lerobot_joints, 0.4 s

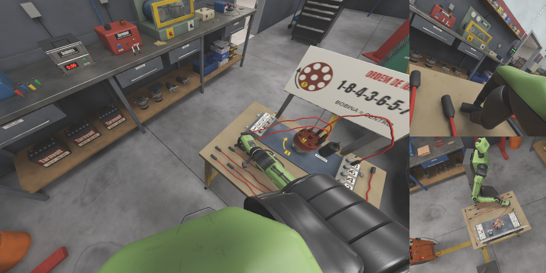R joints -24 36 106 -22 41, 436 -335 24, 42 1 -91, 90 -11 41, 2, tips 14 35 124, 16 59 125, 6 44 67, -10 41 59. Torso joints 775. Base. Head -18 56. Camera 117 -22 698, 53 -17 -83, -31 -95 0
{"j1.pos": -23.8, "j2.pos": 35.9, "j3.pos": 105.9, "j4.pos": -21.7, "j5.pos": 40.9, "grip.pos": 2, "thumb_x.pos": 13.9, "thumb_y.pos": 34.7, "thumb_z.pos": 124.0, "index_x.pos": 15.7, "index_y.pos": 58.8, "index_z.pos": 125.5, "middle_x.pos": 6.2, "middle_y.pos": 43.8, "middle_z.pos": 67.0, "ring_x.pos": -10.1, "ring_y.pos": 41.1, "ring_z.pos": 58.6, "t1.pos": 774.8, "forward.pos": 0.0, "left.pos": 0.0, "turn_left.pos": 0.0, "pan.pos": -18.1, "tilt.pos": 56.0}

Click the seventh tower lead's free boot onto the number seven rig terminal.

{"j1.pos": -23.8, "j2.pos": 35.9, "j3.pos": 105.9, "j4.pos": -21.7, "j5.pos": 40.9, "grip.pos": 7, "thumb_x.pos": 14.3, "thumb_y.pos": 30.7, "thumb_z.pos": 124.2, "index_x.pos": 19.1, "index_y.pos": 62.7, "index_z.pos": 125.6, "middle_x.pos": 6.2, "middle_y.pos": 43.8, "middle_z.pos": 68.7, "ring_x.pos": -10.1, "ring_y.pos": 40.5, "ring_z.pos": 60.4, "t1.pos": 774.8, "forward.pos": 0.0, "left.pos": 0.0, "turn_left.pos": 0.0, "pan.pos": -18.0, "tilt.pos": 56.0}
